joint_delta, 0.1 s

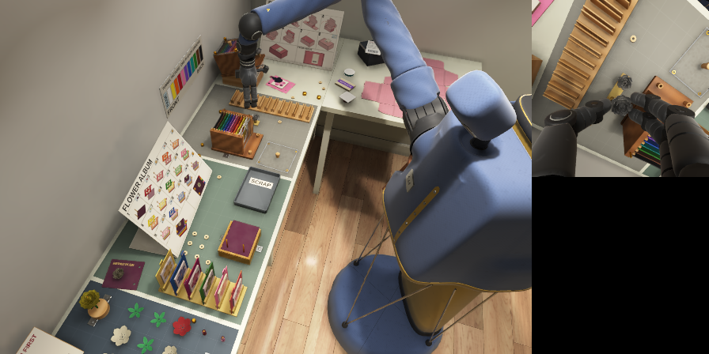R joints -29 120 21 104 -72 23 21, 655 -613 129, 0 2 -100, -17 99 2, 29, tips 0 -26 177, 15 26 178, -15 25 178. Torso joints 547. Base. Camera 626 655 1204, -2 -62 -78, -100 3 1

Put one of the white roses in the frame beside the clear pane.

R537491500564485500586485t500503499i500497499m500498499 B500500500
